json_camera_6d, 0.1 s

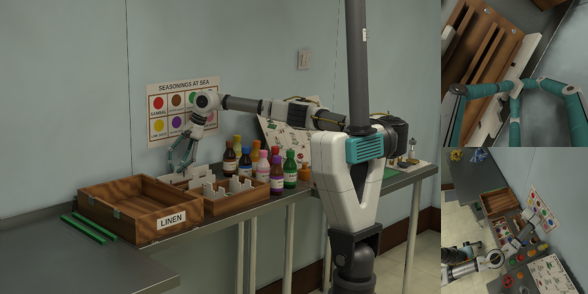R -165 86 2180, -38 88 28, -64 -47 60, 11, tips 0 -7 199, 12 9 200, -11 7 201. Base. Camera 1555, 1 -96 -27
{"arm": {"position": [-0.165, 0.086, 2.180], "rotation": [-0.664, -0.051, -0.746, -0.642, -0.473, 0.604], "gripper": 0.011, "thumb": [0.000, -0.007, 0.199], "index": [0.012, 0.009, 0.200], "middle": [-0.011, 0.007, 0.201]}, "base": [0.000, 0.000, 0.000]}

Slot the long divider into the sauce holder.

{"arm": {"position": [-0.165, 0.083, 2.179], "rotation": [-0.663, -0.051, -0.747, -0.642, -0.473, 0.603], "gripper": 0.000, "thumb": [0.000, 0.004, 0.195], "index": [0.010, -0.002, 0.198], "middle": [-0.011, 0.003, 0.200]}, "base": [0.000, 0.000, 0.000]}
